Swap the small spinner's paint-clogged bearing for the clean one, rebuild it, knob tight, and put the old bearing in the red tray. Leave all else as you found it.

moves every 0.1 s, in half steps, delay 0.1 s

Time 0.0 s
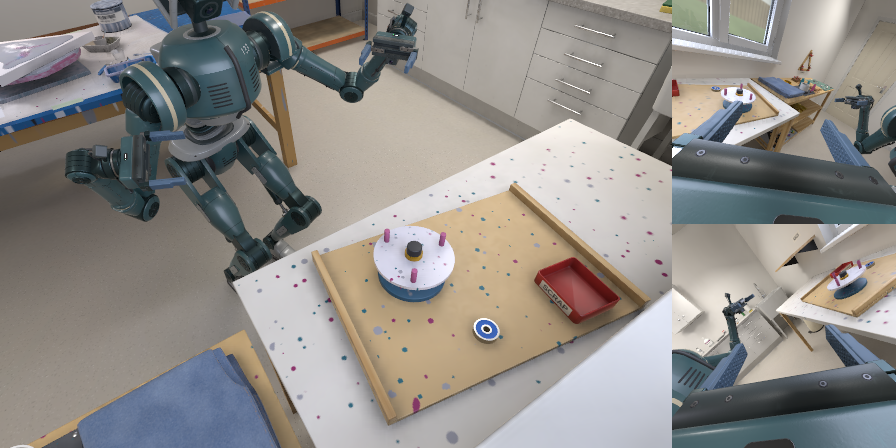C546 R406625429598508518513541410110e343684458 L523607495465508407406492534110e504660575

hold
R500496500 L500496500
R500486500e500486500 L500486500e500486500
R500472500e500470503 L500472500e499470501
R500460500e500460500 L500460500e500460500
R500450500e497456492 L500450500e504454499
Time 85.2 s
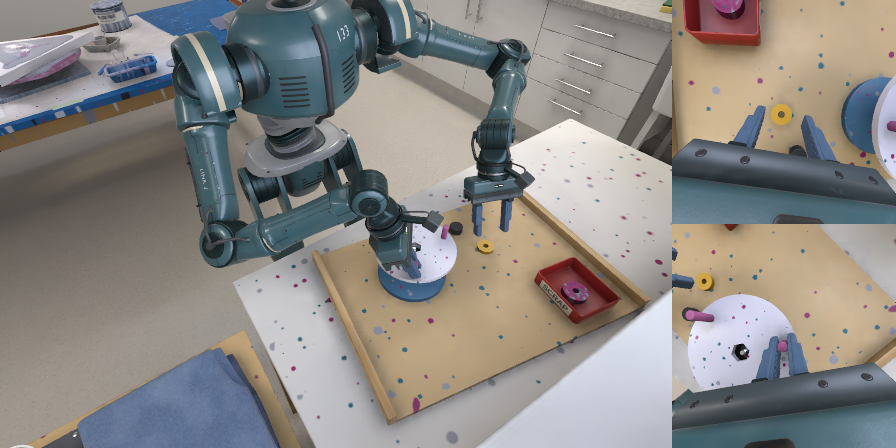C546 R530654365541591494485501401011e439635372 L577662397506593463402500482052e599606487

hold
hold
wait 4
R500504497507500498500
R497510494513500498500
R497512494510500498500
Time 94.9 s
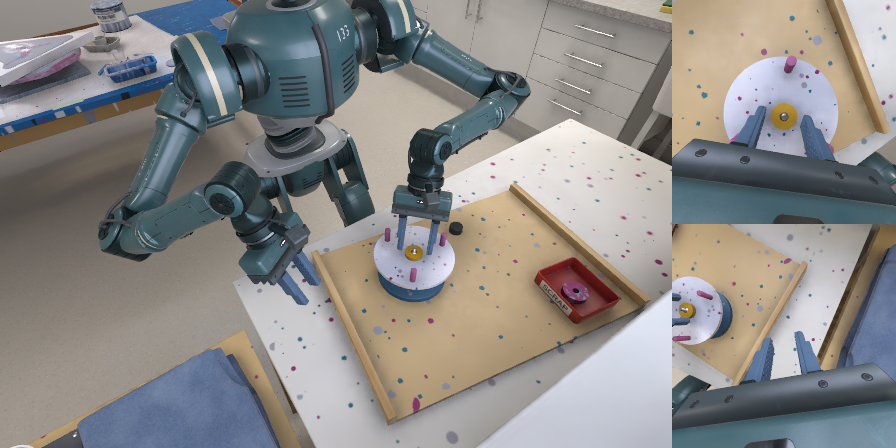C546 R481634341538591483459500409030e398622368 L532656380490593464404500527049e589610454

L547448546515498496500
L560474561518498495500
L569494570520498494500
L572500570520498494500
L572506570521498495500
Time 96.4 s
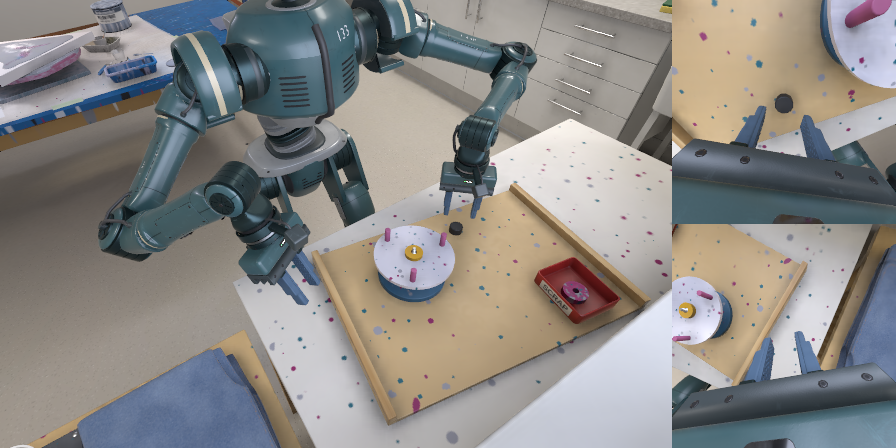C546 R481634341538591483459500409030e398622368 L563662412500600500403500523049e599604478

hold
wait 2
L500518500e499500496
L499536499
L499546499
L499546501
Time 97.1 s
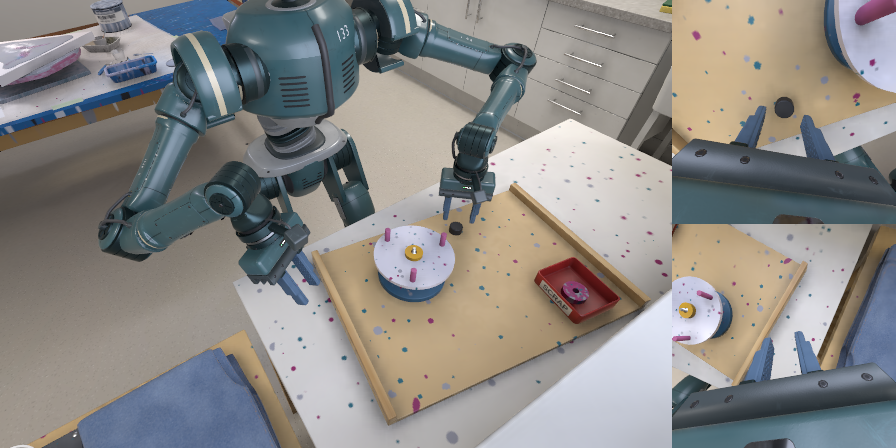C546 R481634341538591483459500409030e398622368 L563667412500600500403500523049e598605478

L499538501
L500526500
L500512500
hold
hold
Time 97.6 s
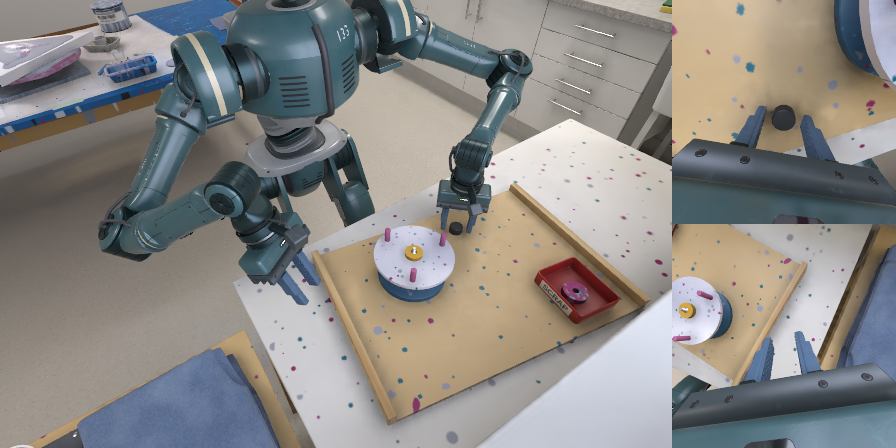C546 R481634341538591483459500409030e398622368 L563674412500600500403500523049e597608478

L500500500500500500471
hold
hold
hold
hold
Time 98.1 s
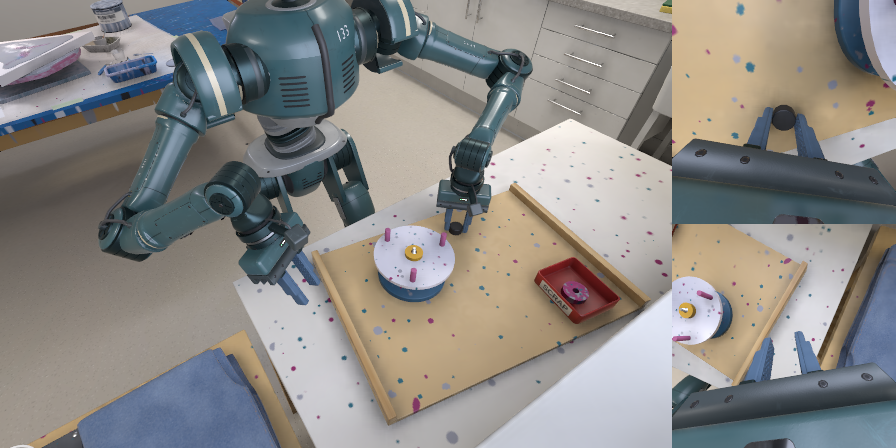C546 R481634341538591483459500409030e398622368 L563674412500600500403500523031e597608478

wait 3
L500472500
L500442500
L499416499500498500500
L494402494
L481402479
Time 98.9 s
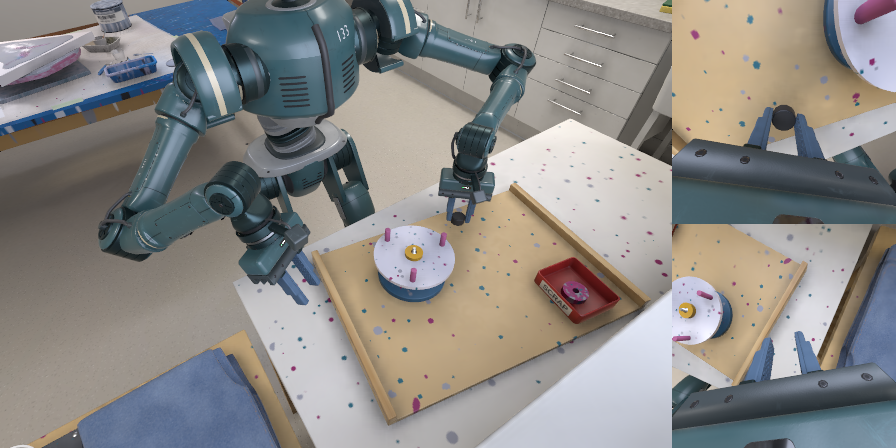C546 R481634341538591483459500409030e398622368 L563663412500600499403500523031e599604478

L464414462503498500500
L445442444
L430472432500498500500e470494404
L424490426
L422498425500496500500
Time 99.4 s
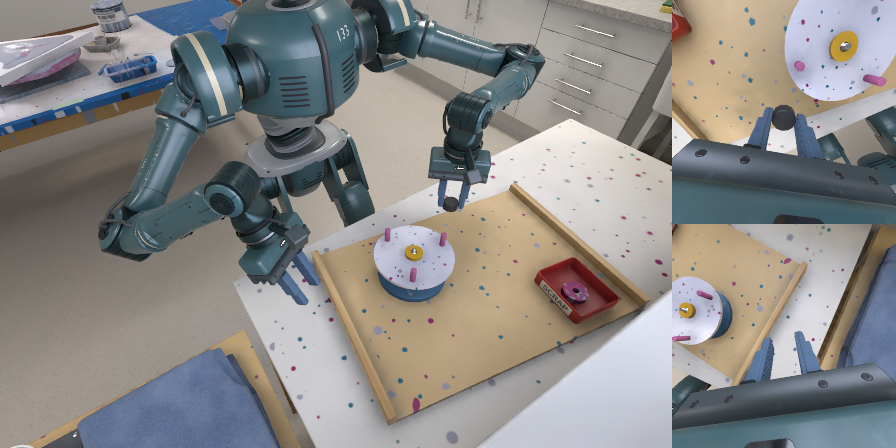C546 R481634341538591483458500409030e398622368 L551644400500600500402500521031e595599459

L425504425
L431512430497498500500
L453526454497498500500
L478538479
L496528493
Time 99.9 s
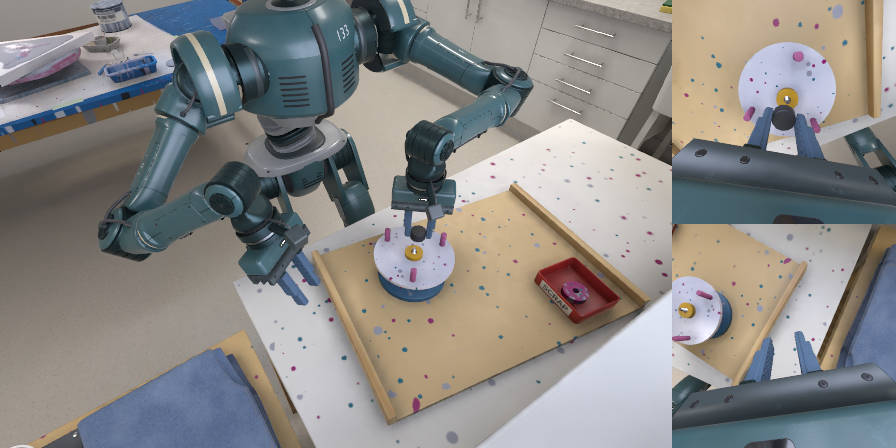C546 R481634341538591483458500409030e398622368 L533646382501600501402500519031e581600438

L500512500
hold
hold
hold
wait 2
L501502496
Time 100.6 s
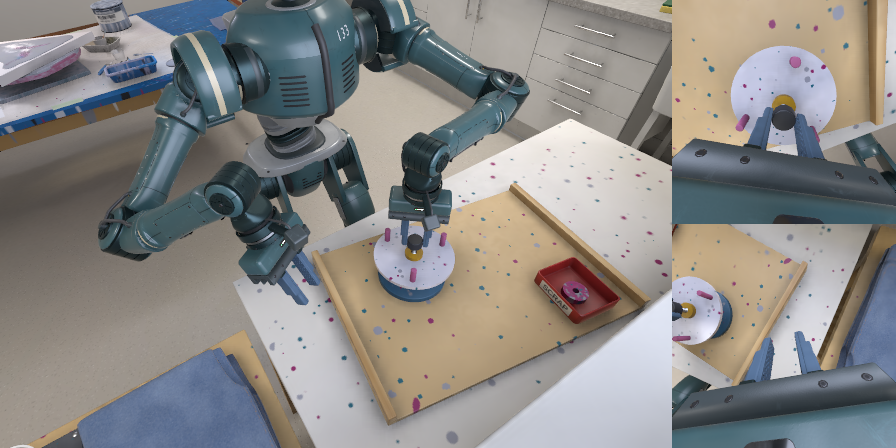C546 R481634341538591483459500409030e398622368 L532650381500600500402500519031e580602438

L503506494
L500510497
L499514499
L500516500
L500516500
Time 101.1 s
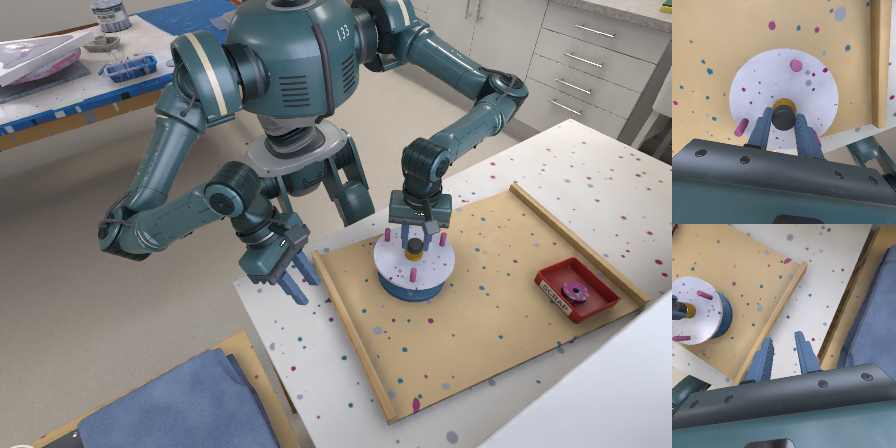C546 R481634341538591483459500409030e398622368 L532652380500600500402500519031e580603437

L500510500
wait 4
L500504500
L499504501500506500500
L499504501500542500500
L499504501500580500500
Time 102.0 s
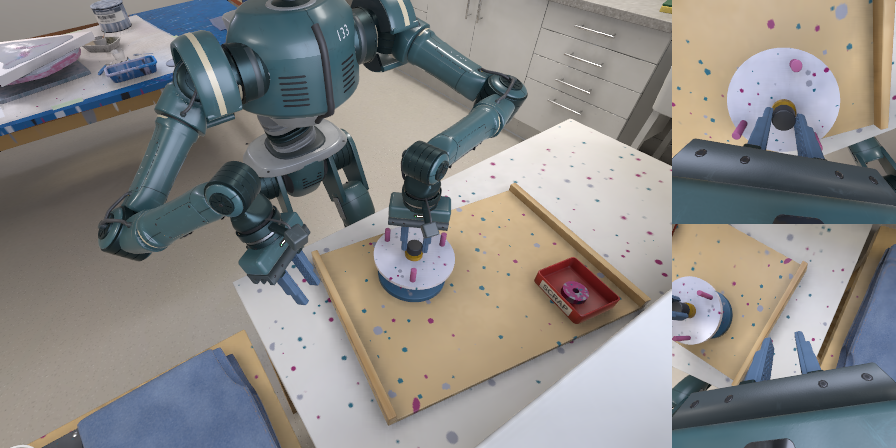C546 R481634341538591483459500409030e398622368 L532654380500600500402500520031e580604438

L499504501500596500500
L500504500500600500500
L500504500500602500500
L500504500500602500500
L500504500500600500500
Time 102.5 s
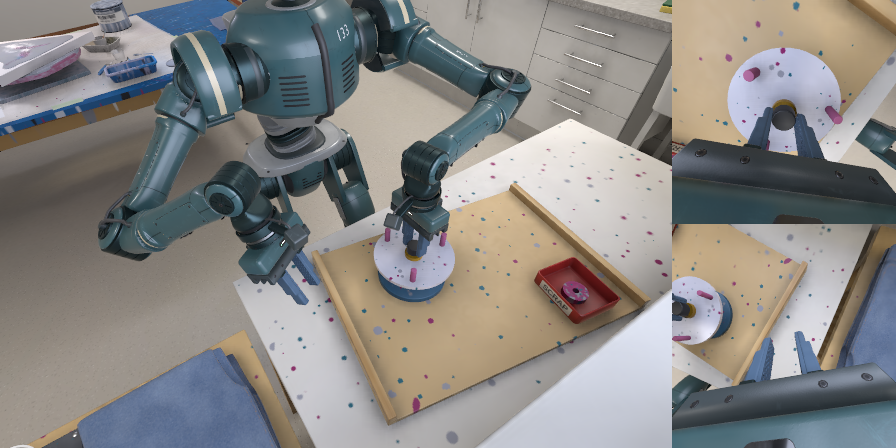C546 R481634341538591483459500409030e398622368 L532654380500600500443500582031e581600437

L500504500500600500500
L500504500500602500500
L500504500500602500500
L500504500499600499500
L500504500499600499500
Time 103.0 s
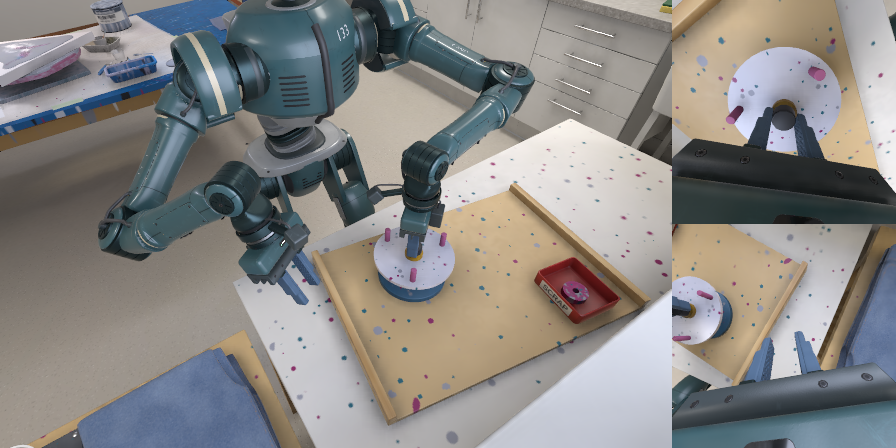C546 R481634341538591483459500409030e398622368 L532654381500600500543500590031e581597436

L499504499500602500500
L499504499500602500500
L499504499500600500500
L499504499500600500500
L499504499500602500500
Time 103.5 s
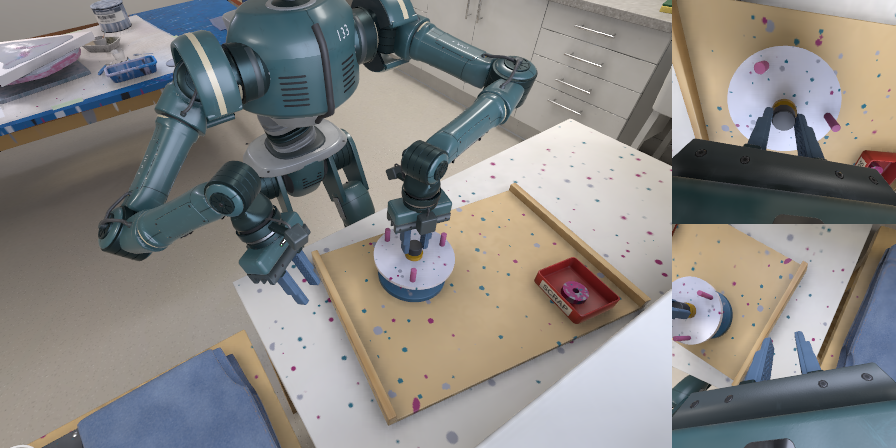C546 R481634341538591483459500409030e398622368 L532654381500600500598500519031e582594436

L499504499500594500500
L499504499500558500500
L499504499500522500500
hold
hold
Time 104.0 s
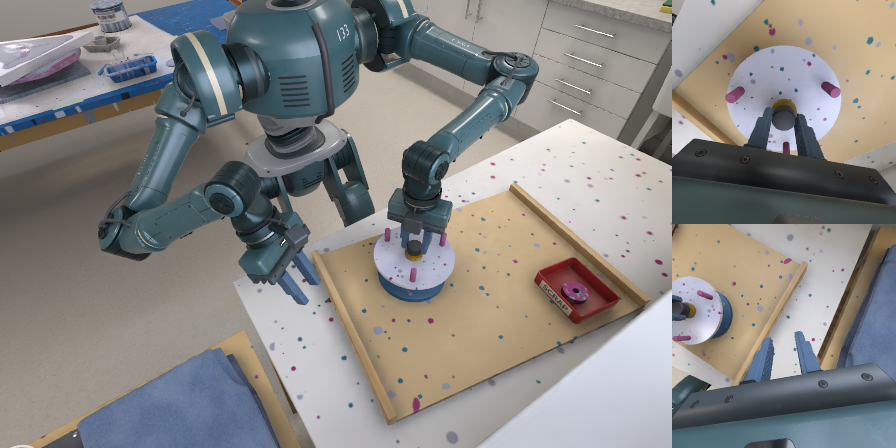C546 R481634341538591483459500409030e398622368 L532654381500600500590500456031e582592436

L500500500
hold
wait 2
L500500500500500500510
L500500500500500500509
hold
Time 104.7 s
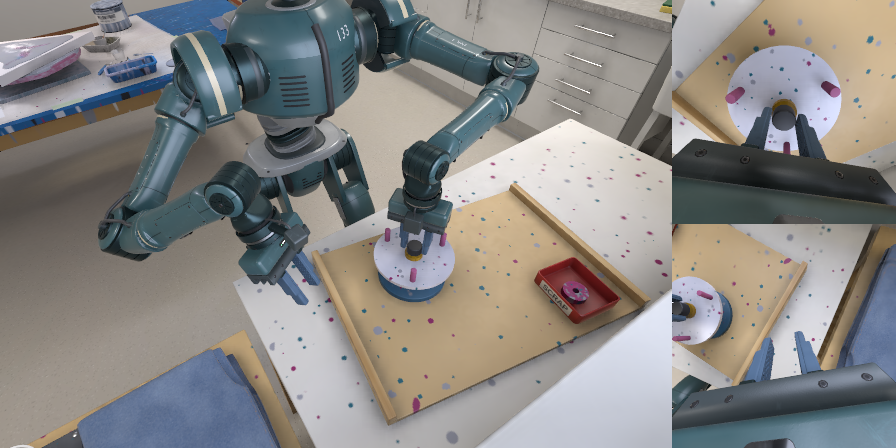C546 R481634341538591483459500409030e398622368 L532654381500600500590500456039e582592436

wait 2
L500502500
L500504500500498500500
L500502500500464500500
L500500500500424500500
L500500500500404500500
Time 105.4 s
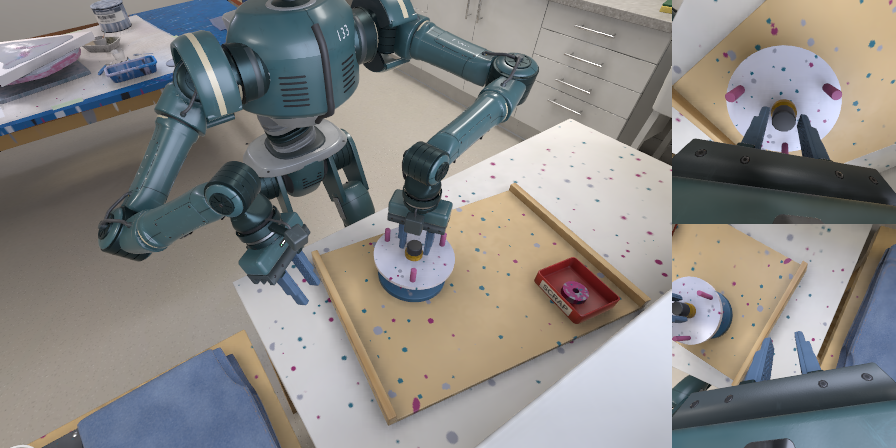C546 R481634341538591483459500409030e398622368 L532654381500600500594500466040e582593436

L500500500500398500500
L500500500500396500500
L500500500500396500500
L499500499500396500500
L499500499500398500500
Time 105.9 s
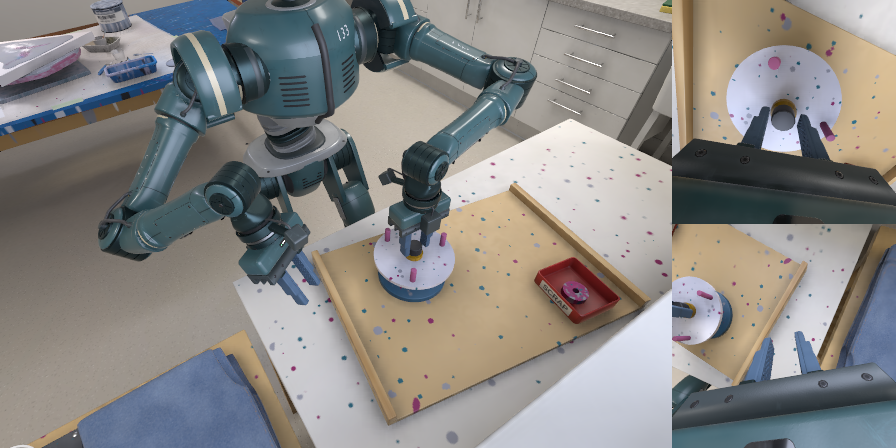C546 R481634341538591483459500409030e398622368 L532654381500600500582500557040e582595437

L500500500500398500500
L501500501500396500500
L500500500499396501500
L500500500499398501500
L500500500500398500500
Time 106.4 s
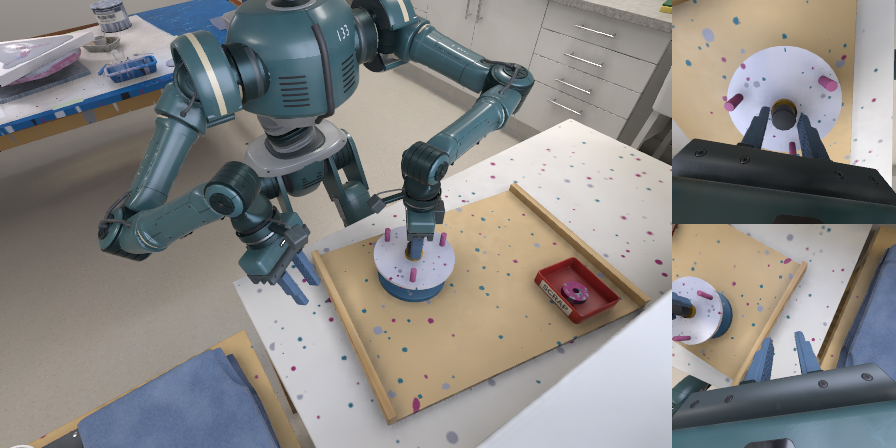C546 R481634341538591483459500409030e398622368 L532654380500600500498500600040e581598437

L500500500500396500500
L500500500500396500500
L500500500500398500500
L500500500500398500500
L500500500500398500500
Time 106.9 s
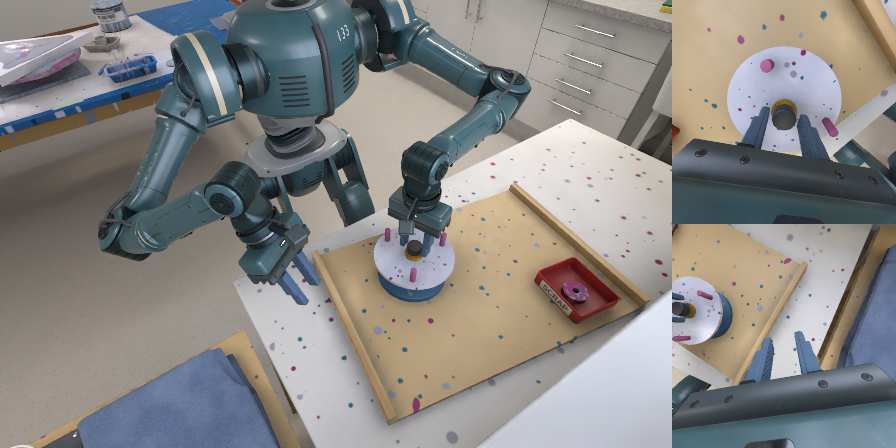C546 R481634341538591483459500409030e398622368 L532654381500600500416500554040e580601437

L500500500500398500500
L500500500500396500500
L500500500500396500500
L500500500500398500500
L499500499500398500500
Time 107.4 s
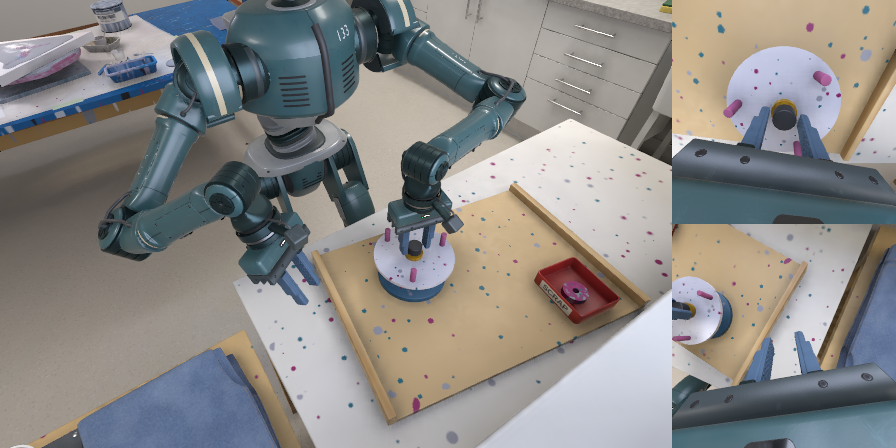C546 R481634341538591483459500409030e398622368 L532654381500600500409500459040e579606438

L499500499500396500500
L500500500500396500500
L499500501500398500500
L500500500500398500500
L500500500500400500500
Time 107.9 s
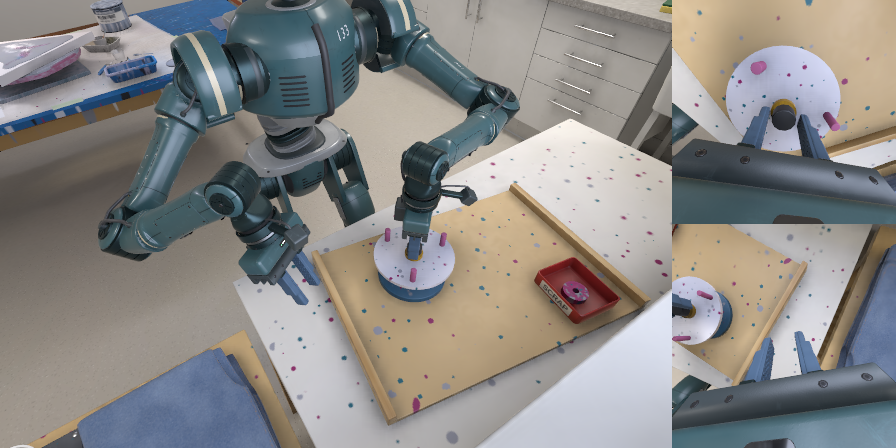C546 R481634341538591483459500409030e398622368 L532654380500600500483500402040e577610439

L501500501500432500500
L500500500500474500500
hold
hold
L500500500500500500480
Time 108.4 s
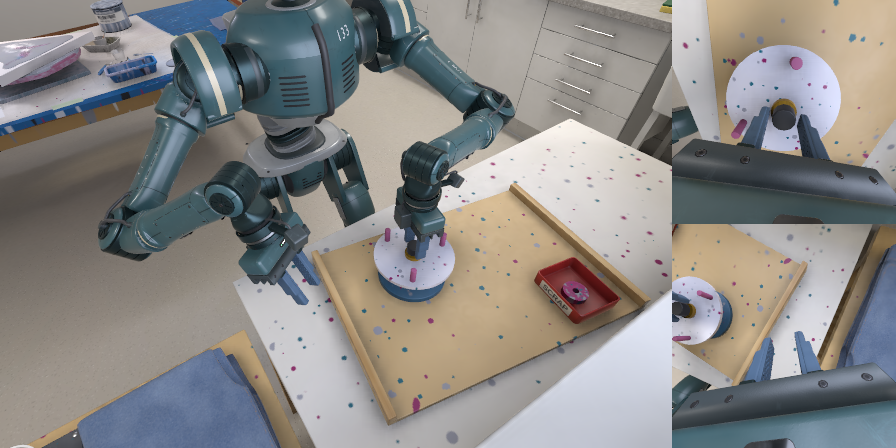C546 R481634341538591483459500409030e398622368 L532654380500600500532500405040e576613439

hold
hold
hold
L500500500500504500500
L500500500500536500500
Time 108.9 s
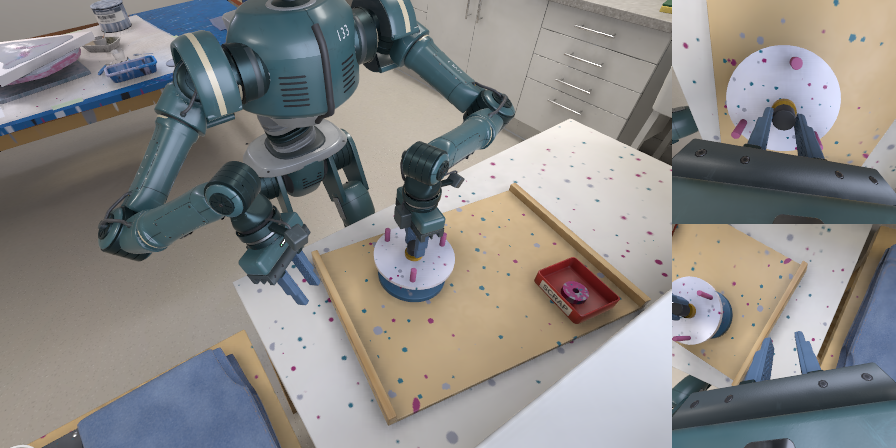C546 R481634341538591483459500409030e398622368 L532654380500600500532500405031e576613439

L500500500500576500500
L500500500500596500500
L500500500500600500500
L500500500500602500500
L500500500500604500500
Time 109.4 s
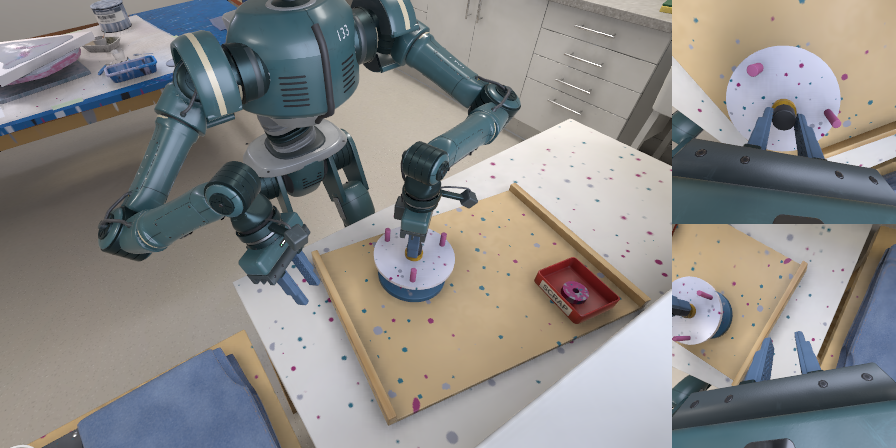C546 R481634341538591483459500409030e398622368 L532654380500600500458500409031e578609438

L500500500500604500500
L500500500500602500500
L500500500500602500500
L500500500500602500500
L500500500500602500500
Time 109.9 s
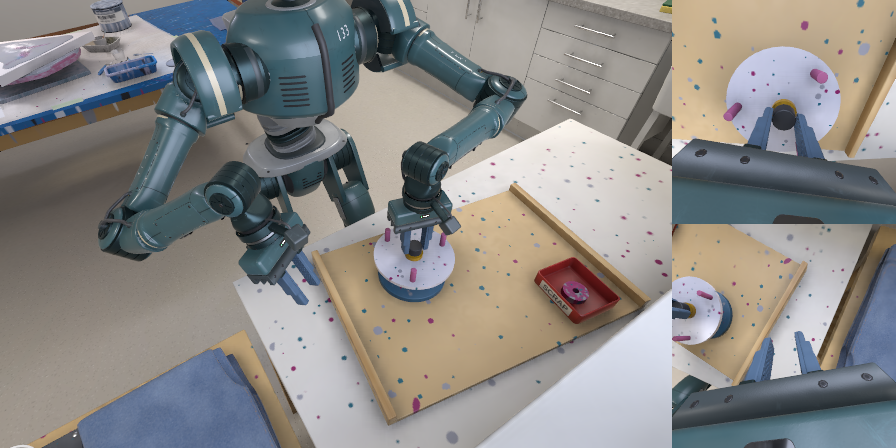C546 R481634341538591483459500409030e398622368 L532654380500600500401500485031e580604438

L500500500500602500500
L500500500500602500500
L500500500500602500500
L500500500500602500500
L500500500500602500500
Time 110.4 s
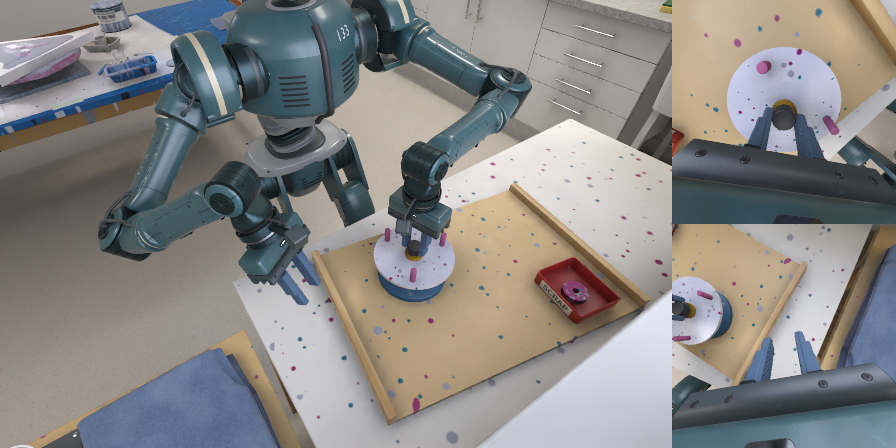C546 R481634341538591483459500409030e398622368 L532654380500600500432500573031e581600437

L500500500500602500500
L500500500500602500500
L500500500500602500500
L500500500500604500500
L500500500500604500500
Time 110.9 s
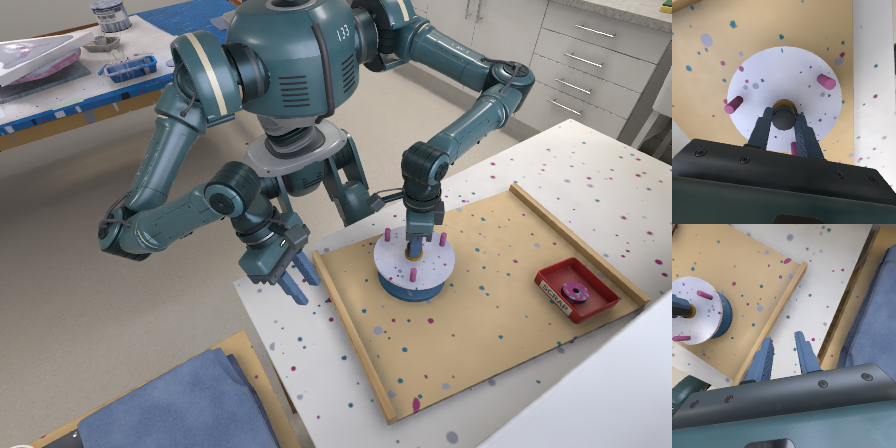C546 R481634341538591483459500409030e398622368 L532654380500600500522500598031e581597437

L500500500500602500500
L500500500500602500500
L500500500500602500500
L500502500500602500500
L500502500500602500500
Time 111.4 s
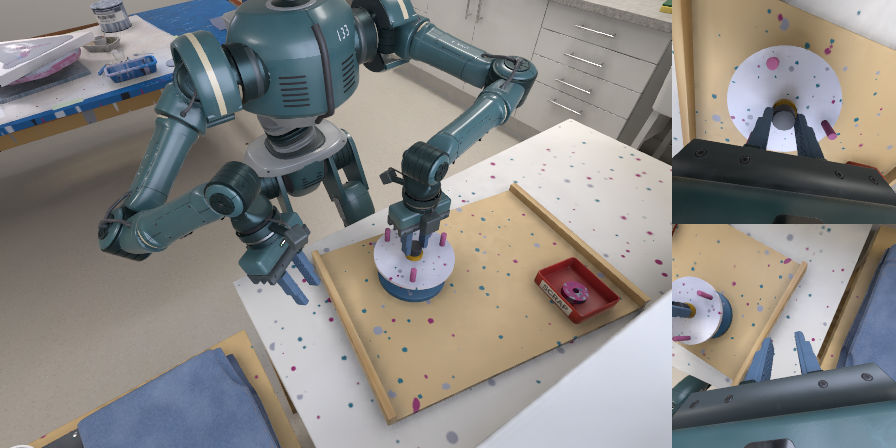C546 R481634341538591483459500409030e398622368 L532654380500600500589500546031e582594436

L500502500500602500500
L500502500500600500500
L500502500500568500500
L500500500500526500500
hold
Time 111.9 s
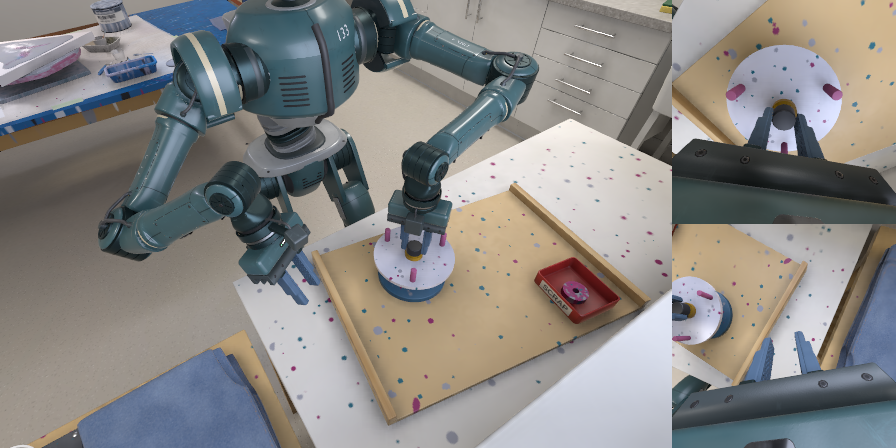C546 R481634341538591483459500409030e398622368 L532654380500600500592500460031e582592436

hold
L500500500500500500510
L500500500500500500509
hold
hold
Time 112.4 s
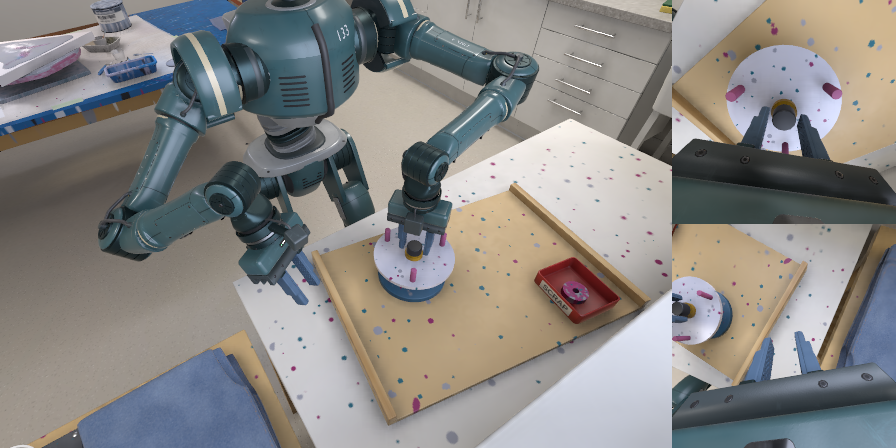C546 R481634341538591483459500409030e398622368 L532654380500600500592500460040e582592436

hold
L503500500
L503500500500484500500
L500500500500444500500
L500500500500412500500
L500500500500400500500
L500500500500396500500
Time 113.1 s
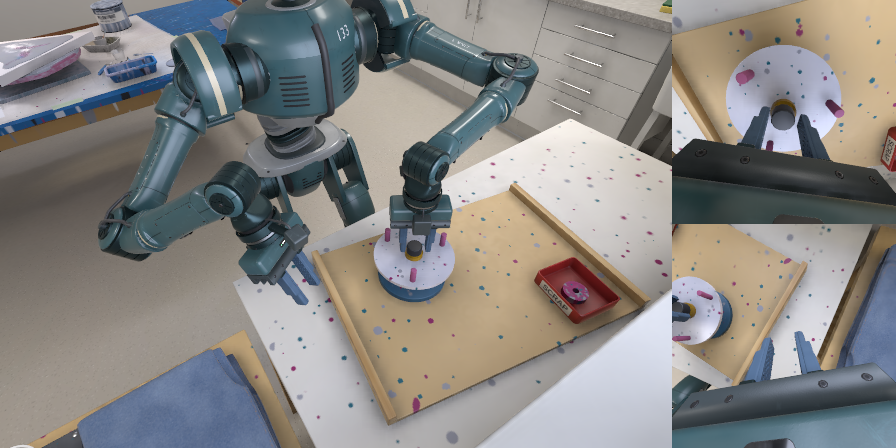C546 R481634341538591483459500409030e398622368 L532654380500600500600500506040e582593436

L500502500500396500500
L500502500500398500500
L500500500500398500500
L500498500500396500500
L500500500500396500500
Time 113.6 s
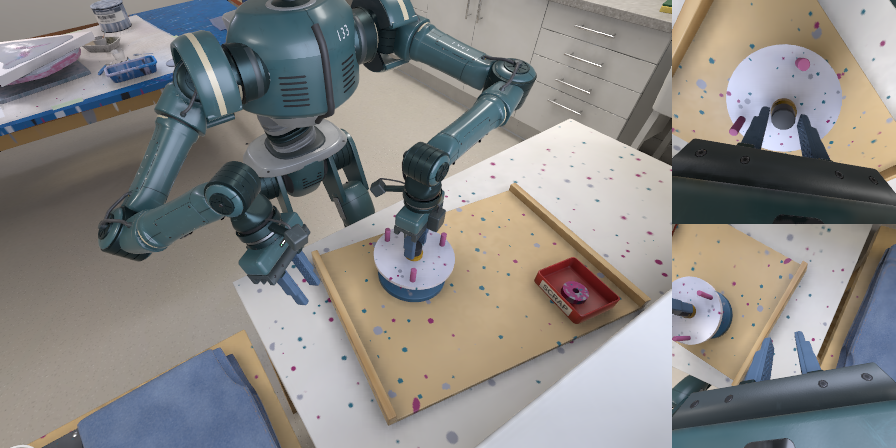C546 R481634341538591483459500409030e398622368 L532654380500600500550500586040e581595436

L500500500500398500500
L500500500500398500500
L500500500500396500500
L500500500500396500500
L500500500499398499500
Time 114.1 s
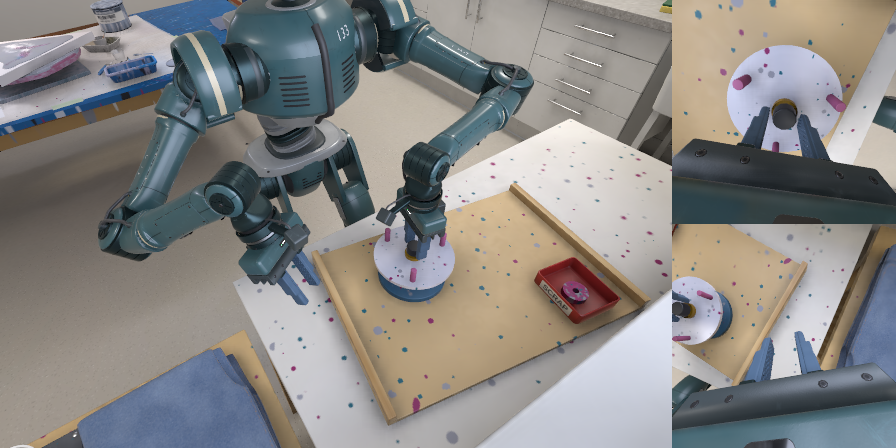C546 R481634341538591483459500409030e398622368 L532654381500600501465499594040e581598437

L499500501499398499500
L497500500500398500500
L499500499500396500500
L501500499500396500500
L500500500499398501500
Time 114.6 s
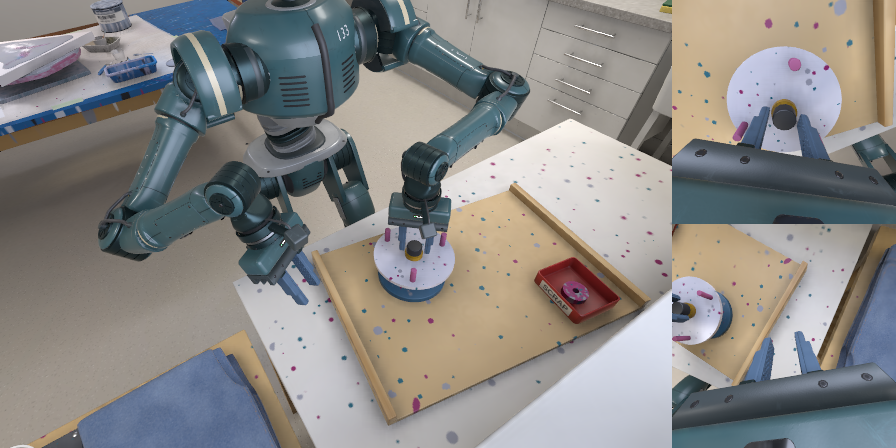C546 R481634341538591483459500409030e398622368 L532654380500600500401500513040e580602437

L501500501500398500500
L500500500500396500500
L499502499500396500500
L500500500500398500500
L500500500500398500500e492524503
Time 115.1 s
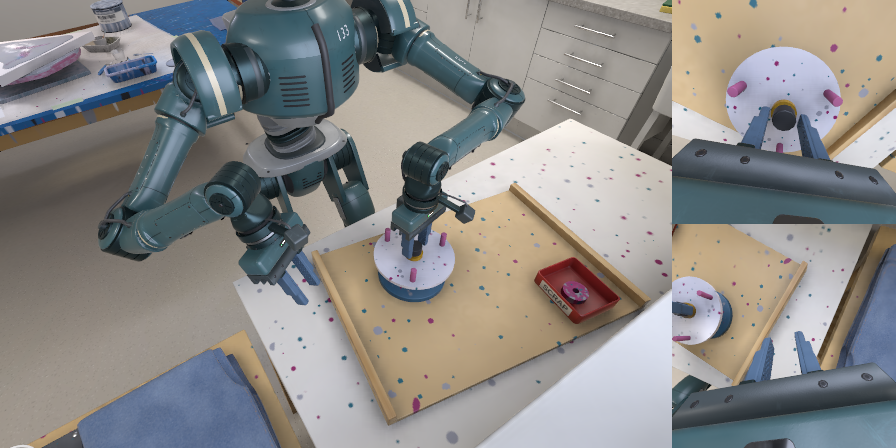C546 R481634341538591483459500409030e398622368 L532654380500600500434500425040e579606438

L500500500500398500500
L499500501500396500500
L500500500500396500500
L500500500500414500500
L500500500500454500500
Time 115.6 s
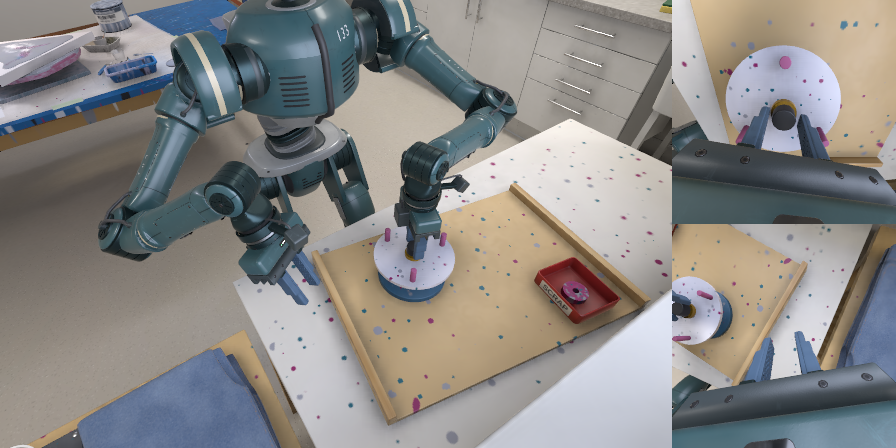C546 R481634341538591483459500409030e398622368 L532654380500600500524500403040e577612439

hold
hold
L500500500500500500480
hold
hold
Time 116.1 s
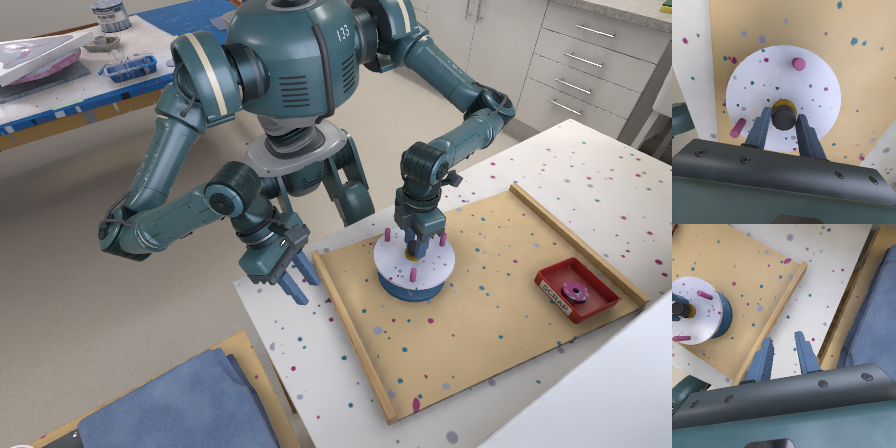C546 R481634341538591483459500409030e398622368 L532654380500600500536500407032e576613439

hold
L500500500500504500500
L500500500500536500500
L500500500500576500500
L500500500500598500500
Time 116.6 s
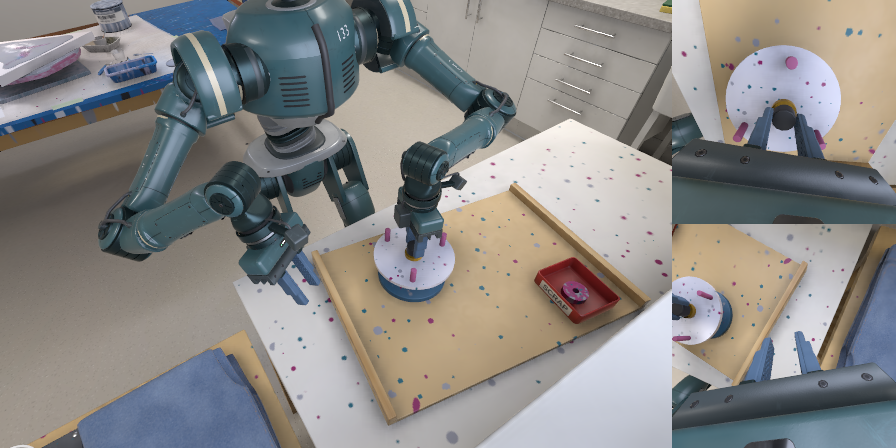C546 R481634341538591483459500409030e398622368 L532654380500600500517500402031e577613439

L500500500500602500500
L500500500500602500500
L500500500500604500500
L501500501500604500500
L501502501500602500500
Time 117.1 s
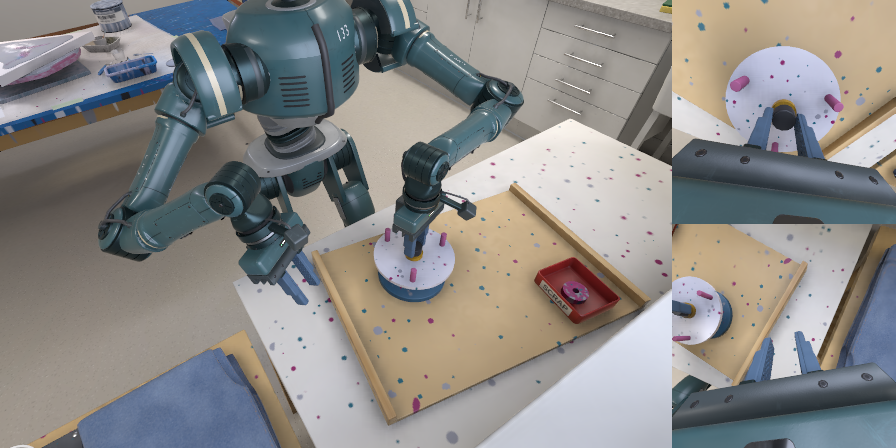C546 R481634341538591483459500409030e398622368 L532654380500600500428500430031e579607438

L501502501500604500500
L501502501499604499500
L501502501500602500500
L501502501500602500500
L501502501501604499500
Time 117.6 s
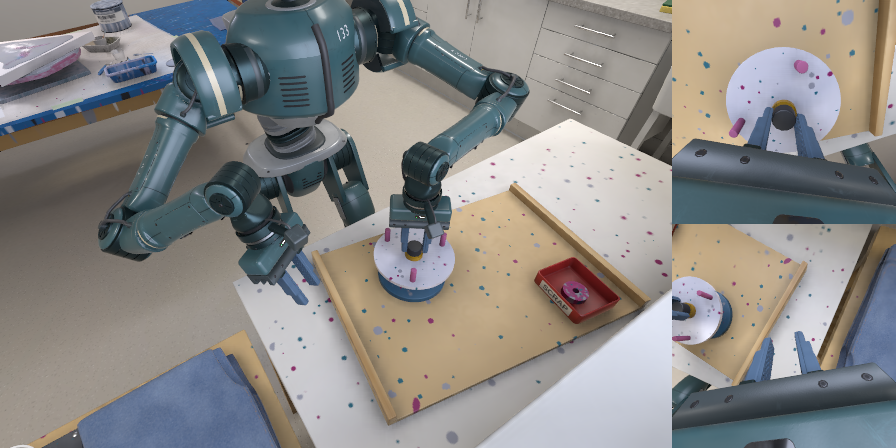C546 R481634341538591483459500409030e398622368 L532654380500600500402500521031e580603438

L501502501501604499500
L501502501500604500500
L501502501500602500500
L503502500499602499500
L503502500499604499500
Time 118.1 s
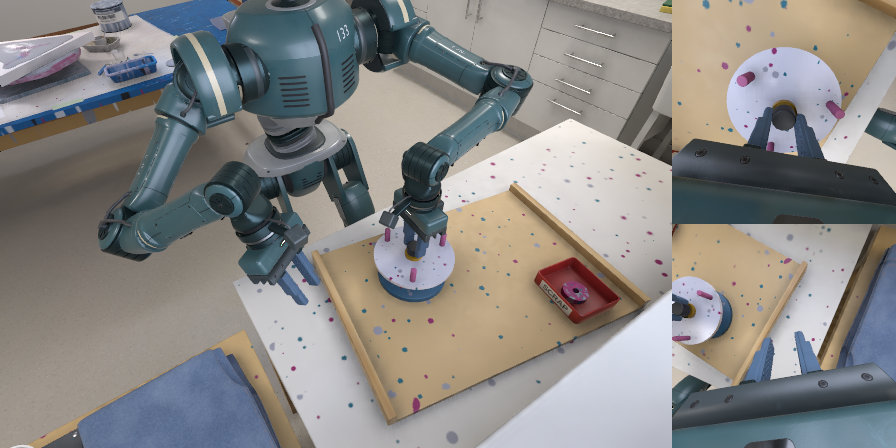C546 R481634341538591483459500409030e398622368 L532654380500600500463500593031e581599437

L503502500499604499500
L503502500499602499500
L503502500499602499500
L503502500499604499500
L503502500499604499500
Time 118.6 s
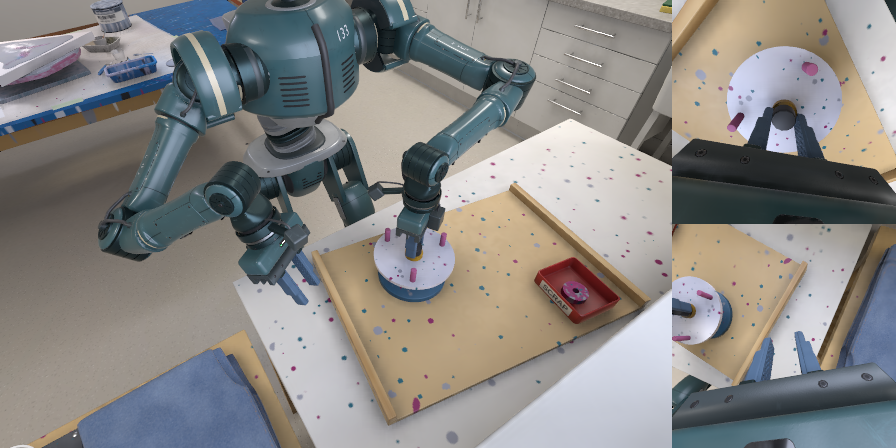C546 R481634341538591483459500409030e398622368 L532654381500600500557500582031e581595436

L503502500500602500500
L503502500500602500500
L503502500500604500500
L503502500500604500500
L503502500500600500500
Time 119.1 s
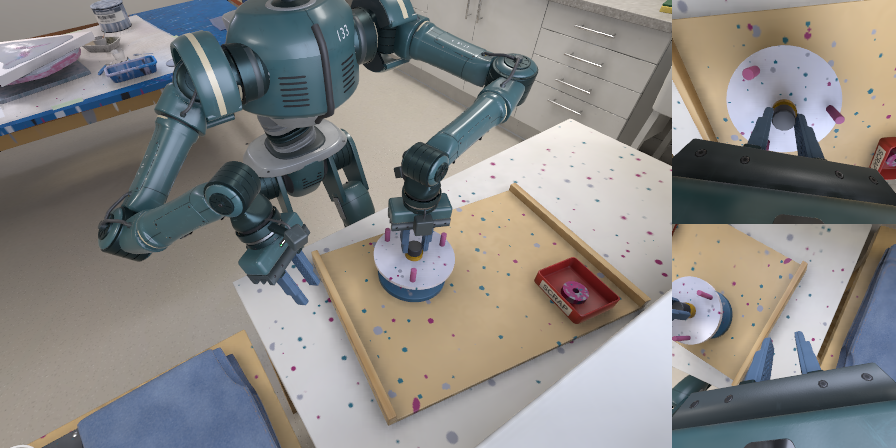C546 R481634341538591483459500409030e398622368 L532654381500600500600500498031e582593436

L503502500500568500500
L503502500500526500500
hold
L503502500500500500500
hold
L500500500500500500500
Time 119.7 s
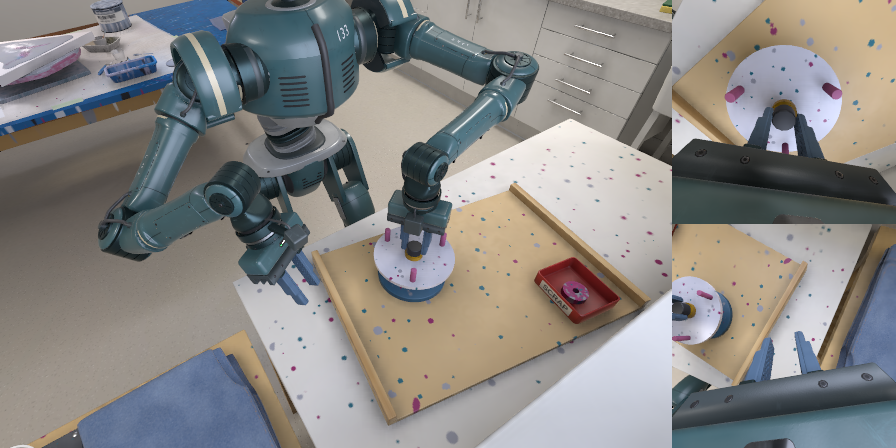C546 R481634341538591483459500409030e398622368 L532654381500600500591500459031e582592436

hold
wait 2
L500500500500500500510
L500500500500500500509
hold
hold
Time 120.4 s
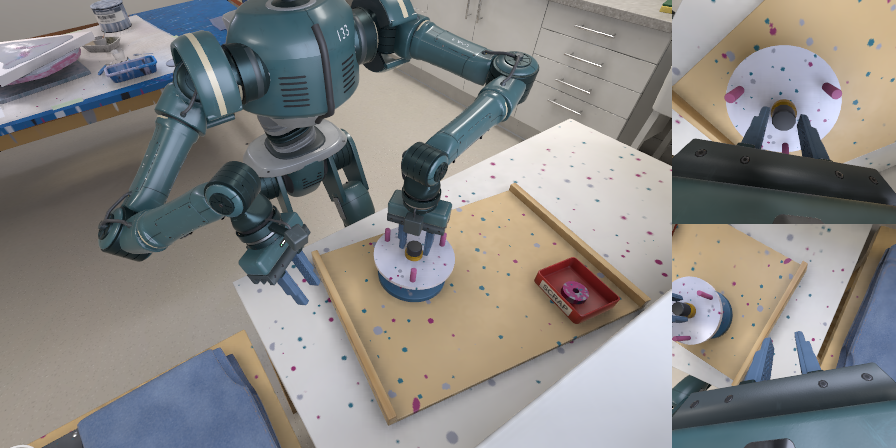C546 R481634341538591483459500409030e398622368 L532654381500600500591500459040e582592436

L500500500500498500500
L500500500500472500500
L501502499500430500500
L501502499500404500500
L500500500499398501500
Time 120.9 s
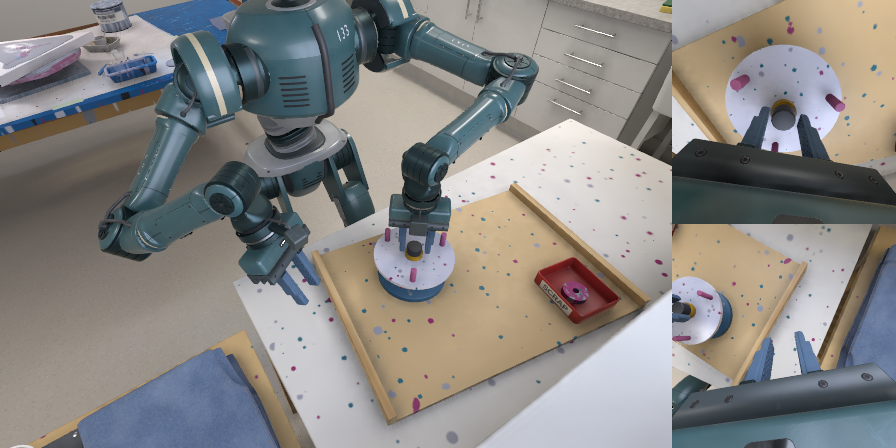C546 R481634341538591483459500409030e398622368 L532655380501600500600499493040e582592436

L499500501499398501500
L500500500500396500500
L500500500500396500500
L500500500500398500500
L500500500500398500500
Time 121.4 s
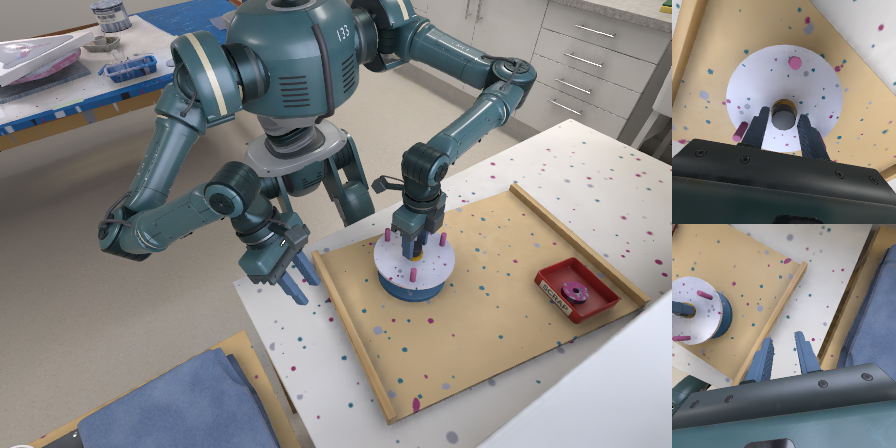C546 R481634341538591483459500409030e398622368 L532654380500600500562500579040e581595436

L500500500500396500500
L500500500499396501500
L500500500499398501500
L500500500500398500500
L500500500500398500500
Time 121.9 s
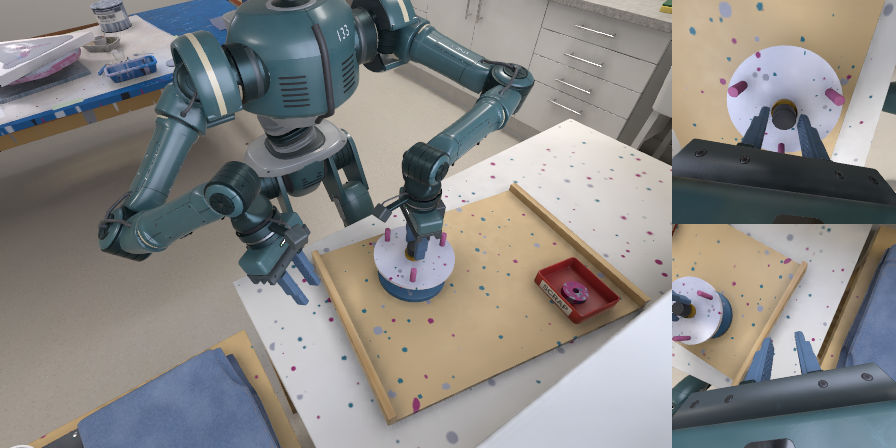C546 R481634341538591483459500409030e398622368 L532655381500600500469500595040e581598437

L500500500500398500500
L500500500500396500500
L500500500500396500500
L500500500500398500500
L500500500500398500500
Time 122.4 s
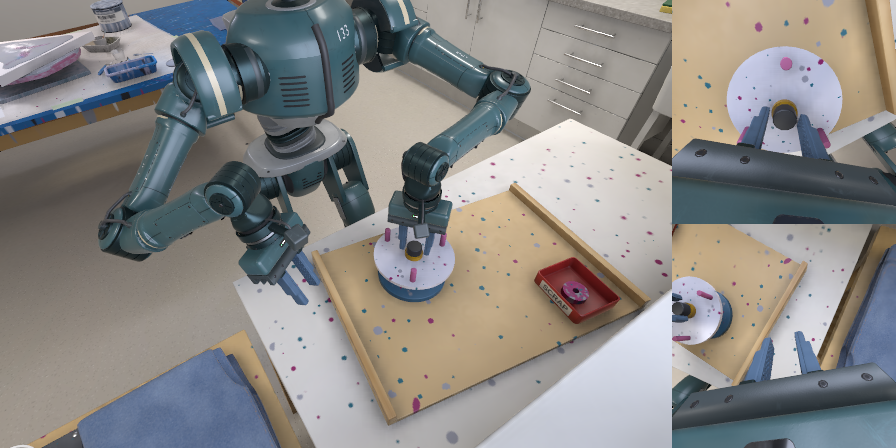C546 R481634341538591483459500409030e398622368 L532654381500600500404500527040e581601437

L500500500500396500500
L500500500500396500500
L500500500500398500500
L500500500500398500500
L500500500500398500500
